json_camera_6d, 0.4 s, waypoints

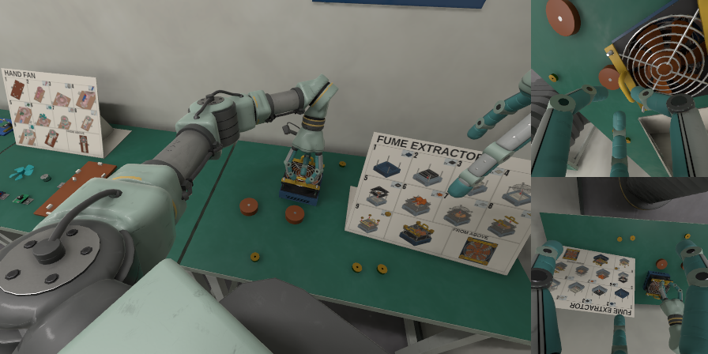R 305 -10 303, 0 69 72, -79 -45 43, 142, tips 0 -82 147, 71 41 147, -71 41 147. L 110 -5 722, -11 86 50, 30 -45 84, 33, tips 0 25 147, 21 -12 147, -21 -12 147. Base. Head 38 46. Camera 646, 0 -69 -72
{"right": {"position": [0.305, -0.010, 0.303], "rotation": [-0.618, 0.568, -0.544, -0.786, -0.446, 0.428], "gripper": 0.142, "thumb": [0.000, -0.082, 0.147], "index": [0.071, 0.041, 0.147], "middle": [-0.071, 0.041, 0.147]}, "left": {"position": [0.110, -0.005, 0.722], "rotation": [-0.947, -0.240, 0.214, 0.304, -0.447, 0.841], "gripper": 0.033, "thumb": [0.000, 0.025, 0.147], "index": [0.021, -0.012, 0.147], "middle": [-0.021, -0.012, 0.147]}, "base": [0.000, 0.000, 0.000], "head": [0.663, 0.804]}

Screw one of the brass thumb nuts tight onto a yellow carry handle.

{"right": {"position": [0.305, -0.010, 0.303], "rotation": [-0.618, 0.568, -0.544, -0.786, -0.446, 0.427], "gripper": 0.142, "thumb": [0.000, -0.082, 0.147], "index": [0.071, 0.041, 0.147], "middle": [-0.071, 0.041, 0.147]}, "left": {"position": [0.154, 0.020, 0.672], "rotation": [-0.956, -0.223, 0.189, 0.279, -0.507, 0.815], "gripper": 0.034, "thumb": [0.000, 0.025, 0.147], "index": [0.022, -0.012, 0.147], "middle": [-0.021, -0.012, 0.147]}, "base": [0.000, 0.000, 0.000], "head": [0.663, 0.804]}
